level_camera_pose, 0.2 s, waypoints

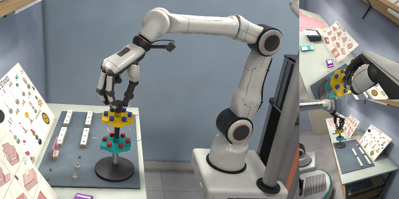R -62 439 968, 1 100 -3, -87 -1 -50, 20, tips 22 46 176, 34 85 178, 9 89 177, -14 61 80, -31 59 72. Base. Camera 721, 4 40 92, 100 -9 0
R485610492501600497413499450020t500500500i500500500m500500500r500500500l500500500 B500500500

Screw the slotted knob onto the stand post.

R485610492499600499400499494005t503514496i498492498m500492497r500500499l501499501
